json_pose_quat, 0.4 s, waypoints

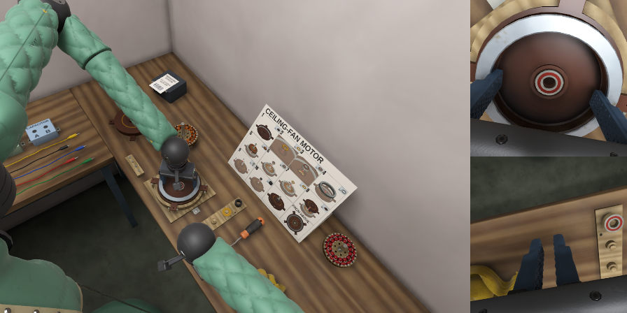R 414 130 952, 0 0 -100, -34 94 0, 14. L 427 450 870, 0 0 -100, -91 42 0, 103. Base. Camera 371 -63 1801, 26 51 -82, 94 -32 10
{"right": {"position": [0.414, 0.130, 0.952], "rotation": [0.000, 0.174, -0.985, 0.002], "gripper": 0.014}, "left": {"position": [0.427, 0.450, 0.870], "rotation": [0.002, -0.536, 0.844, 0.000], "gripper": 0.103}, "base": [0.000, 0.000, 0.000]}

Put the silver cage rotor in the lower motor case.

{"right": {"position": [0.414, 0.129, 0.952]}, "left": {"position": [0.427, 0.450, 0.868], "rotation": [0.000, -0.537, 0.843, 0.000], "gripper": 0.086}}
